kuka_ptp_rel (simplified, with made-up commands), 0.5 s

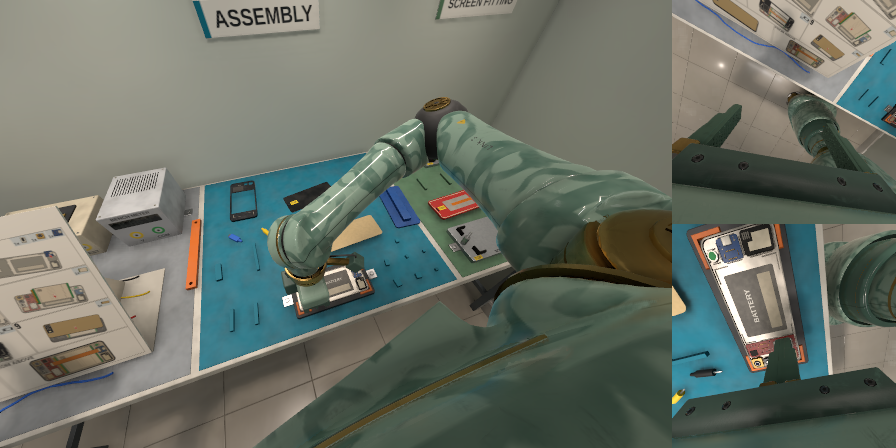R joints 91 32 -108 129 98 -93 53, 327 -103 851, 0 0 -100, -97 26 0, 0. L joints 134 77 -101 125 157 -131 97, 359 347 1099, 1 0 -100, 0 -100 0, 110. Torso joints 298. Base. Camera 144 -42 1328, 52 -35 -78, -55 -83 0

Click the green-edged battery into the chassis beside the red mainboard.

R: PTP_REL {A1 8.27, A2 3.49, A3 3.35, A4 -3.87, A5 11.59, A6 -0.86, A7 0.68}
R: GRIP(35.1)
L: PTP_REL {A1 0.03, A2 0.04, A3 0.00, A4 0.12, A5 0.02, A6 0.00, A7 0.08}
